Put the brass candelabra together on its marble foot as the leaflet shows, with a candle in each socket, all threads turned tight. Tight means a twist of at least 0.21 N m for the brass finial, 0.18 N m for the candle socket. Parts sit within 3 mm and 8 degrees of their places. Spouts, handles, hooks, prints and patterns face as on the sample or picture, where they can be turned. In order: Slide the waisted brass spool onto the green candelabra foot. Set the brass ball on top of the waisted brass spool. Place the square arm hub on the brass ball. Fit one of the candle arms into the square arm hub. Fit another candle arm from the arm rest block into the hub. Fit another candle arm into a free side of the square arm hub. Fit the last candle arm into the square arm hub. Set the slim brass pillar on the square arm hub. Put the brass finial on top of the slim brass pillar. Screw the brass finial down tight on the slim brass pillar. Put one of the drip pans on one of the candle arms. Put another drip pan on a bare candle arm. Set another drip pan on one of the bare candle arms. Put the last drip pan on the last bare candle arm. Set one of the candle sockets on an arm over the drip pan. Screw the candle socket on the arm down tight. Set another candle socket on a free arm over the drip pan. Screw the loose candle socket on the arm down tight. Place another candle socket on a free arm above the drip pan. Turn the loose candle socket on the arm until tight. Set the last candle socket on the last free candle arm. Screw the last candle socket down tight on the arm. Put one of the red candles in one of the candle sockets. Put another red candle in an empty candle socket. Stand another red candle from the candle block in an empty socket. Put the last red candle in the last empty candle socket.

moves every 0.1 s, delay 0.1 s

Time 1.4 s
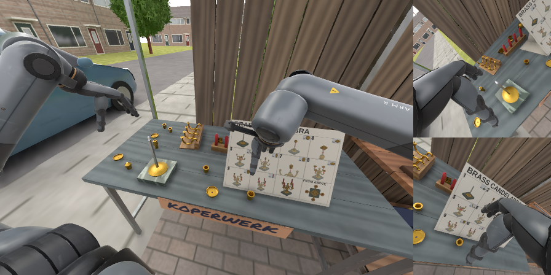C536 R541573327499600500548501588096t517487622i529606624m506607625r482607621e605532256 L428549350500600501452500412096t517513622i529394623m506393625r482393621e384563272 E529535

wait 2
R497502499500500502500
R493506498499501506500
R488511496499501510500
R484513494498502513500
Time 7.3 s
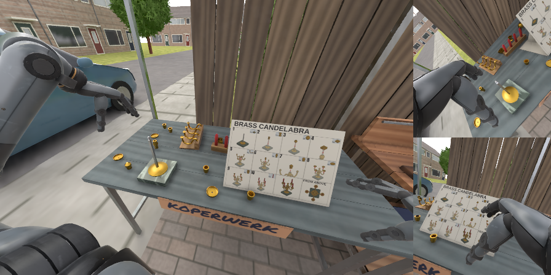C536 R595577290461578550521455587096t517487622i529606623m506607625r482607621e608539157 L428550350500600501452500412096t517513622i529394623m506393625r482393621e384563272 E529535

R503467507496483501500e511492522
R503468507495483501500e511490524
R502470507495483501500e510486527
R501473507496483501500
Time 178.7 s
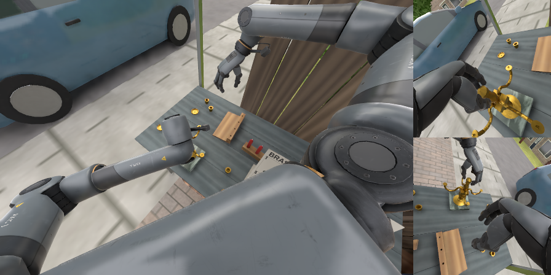C559 R525596374514599498403513477046t517515624i526578625m506578625r487540567e593524316 L474621329500600500534500406034t517478624i526428625m506428625r487460566e405586260 E477559

hold
hold
L500500500t500495500i500504500m500505500
hold
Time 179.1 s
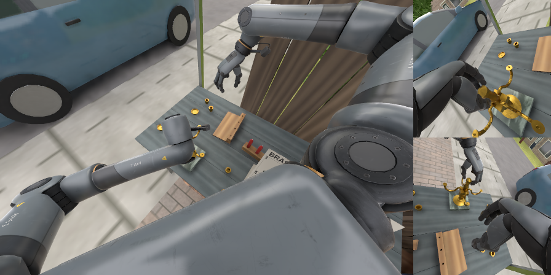C559 R526596374514599498403513477046t517515624i526578625m506578625r487540567e593524316 L475621329500600500534500406033t517478624i526429624m506428625r487460566e406586260 E477559

Lt500495500i500505500m500506500
Lt500496500i500502500m500501500
L500500499t500498499i500501500m500502499
Lt501494498i500502499m500504498r500500499
Lt501491498i500505499m500506498r500500497
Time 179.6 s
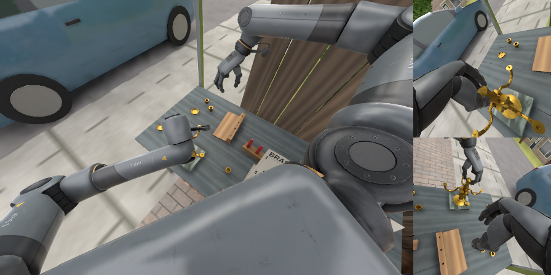C559 R526596374514599498403513477046t517515624i526578625m506578625r487540567e593524316 L474621329500600500534500406025t517473623i525432625m506432625r487460566e406586260 E477559

Lt501491498m500506498
L500500499500506500500t501491498r500500497
L500500499500520500500i500505499m500506498r500500497
L500500499500535499500r500500497e470479488
L499500499500546499500r500500497
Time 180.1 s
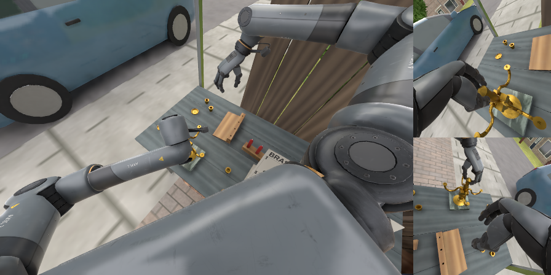C559 R526596374514599498403513477046t517515624i526578625m506578625r487540567e593524316 L474621329499600500522500402024t517472623i525432625m506433625r487460562e402584258 E477559

L499500498499552499500
L500500498499554500500t500491498r500499497
L500500499500553499500
L499501499500549499500
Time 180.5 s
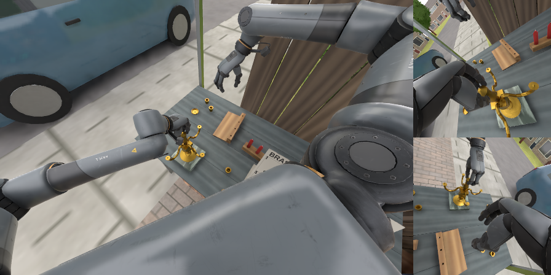C559 R526596374514599498403513477046t517515624i526578625m506578625r487540567e594524316 L474621329499600500451499413023t517472623i525432625m506433625r487460559e390570254 E477559

L499501499500545500500r500499499
L499501500499543500500
L499501500499544500500
L499500500499547500500
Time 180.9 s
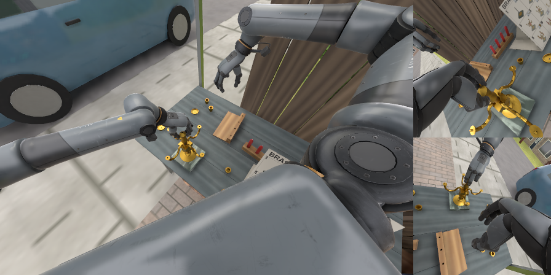C559 R526596374514599498403513477046t517515624i526578625m506578625r487540567e593524316 L474621329499600501407500464023t516472623i525432625m506433625r487458557e389556261 E477559

L500500500499551500500
L500500500499554500500
L501500500500555500500
L501500500500555500500e543498532
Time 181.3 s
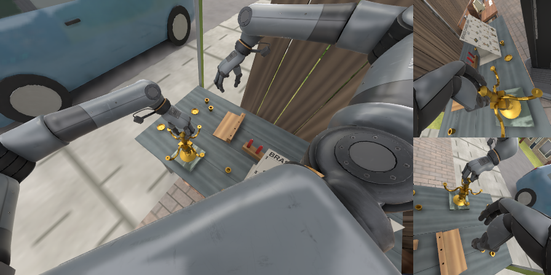C559 R526596374514599498404513477046t517515624i526578625m506578625r487540567e593524316 L474621329500600501407500536023t517472623i525432625m506433625r487458557e400557273 E477559

L501500500500555500500
L501499500500551500500
L501499500500545501500e534493517
L500500500500532501500
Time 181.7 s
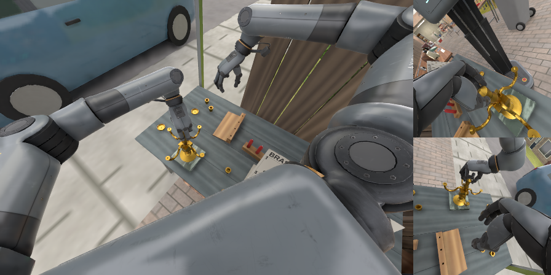C559 R526596374514599498403513477046t517515624i526578625m506578625r487540567e593524316 L474621329502600500460500592023t517473623i525433625m506433625r487458557e417557284 E477559

L500500500500515501500
hold
hold
hold
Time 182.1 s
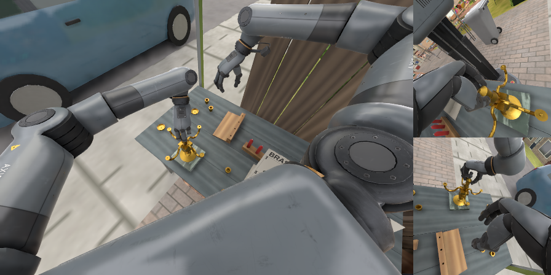C559 R525596374514599498403513477046t517515624i526578625m506578625r487540567e593524316 L474621330501600499488501599023t517473623i525433625m506433625r487458557e424555287 E477559

hold
hold
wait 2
L499500500500498500500t500495499i500502499m500502499
L499500500500494500500t501500500i500501500m500501500
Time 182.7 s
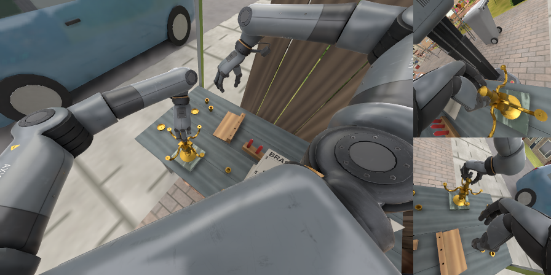C559 R526596374514599498403513477046t517515624i526578625m506578625r487540567e593524316 L475621330500600500487500599023t517473623i525433625m506433625r487458557e424555287 E477559

L499500499500483500500t500501500i500499500m500499500
L499500499500471500500t500502500i500498500m500499500
L499500499500458500500t500502500i500497500m500498500e468503484
L499500499501450499500t500503500i500497500m500497500
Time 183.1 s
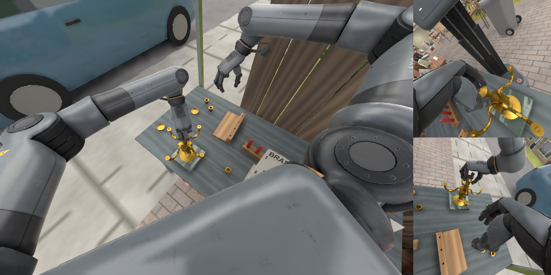C559 R525596374514599498403513477046t517515624i526578625m506578625r487540567e593524316 L474621330500600500457500590027t516475624i526431625m506431625r487458557e418557285 E477559

L499500498501446499500
L500500498500445500500e457500468
L500500498500444500500m500499500r500501504
L500500499500445499500r500502506
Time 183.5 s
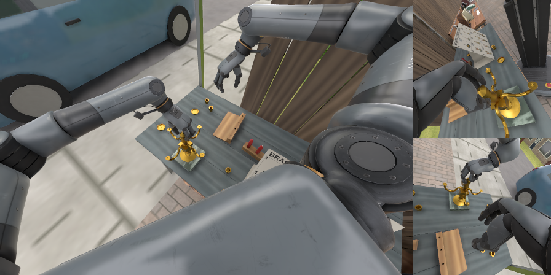C559 R526596374514599498403513477046t517515624i526578625m506578625r487540567e594524316 L474621330499600500405499532032t516477624i526428625m506429625r487458557e401558274 E477559

L501500498501449499500r500502506
L501500499501454500500r500500505
L502500498501456499500e487514476
L502499499501456499500
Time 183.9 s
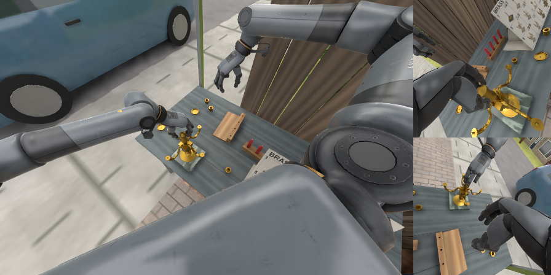C559 R526596374514599498403513477046t517515624i526578625m506578625r487540567e593524316 L474621329499600500408499460033t516478624i526428625m506428625r487460564e389555262 E477559

L502499499501453500500r500500501
L502500500501449500500
L503500501501446500500
L502499501501445501500r500500501
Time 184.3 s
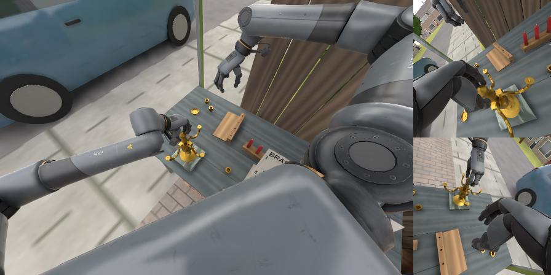C559 R526596374514599498403513477046t517515624i526578625m506578625r487540567e593524316 L474621329500600499457500410033t516478624i526428625m506428625r487460566e389569255 E477559

L501499501501448501500
L501499501501454501500t500501500e532522518
L501499501501467501500
L500499500501484502500
